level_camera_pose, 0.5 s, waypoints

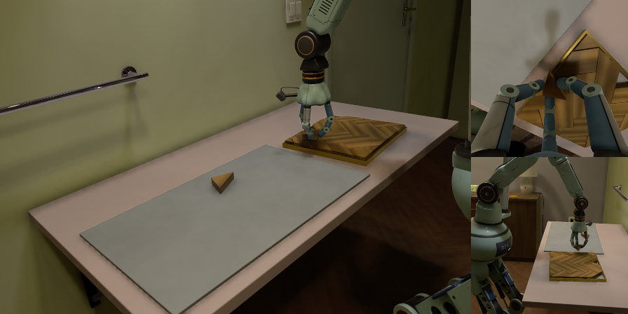R 190 410 1067, 0 100 -1, 56 1 83, 23, tips 0 -17 146, 19 11 146, -17 10 146. Base. Camera 478, -4 40 92, 100 9 0
R548603517500600499556501583023t500500500i500500500m500500500 B500500500

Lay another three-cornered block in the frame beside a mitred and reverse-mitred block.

R551604549500600500527500596008t500505498i494496497m506497497
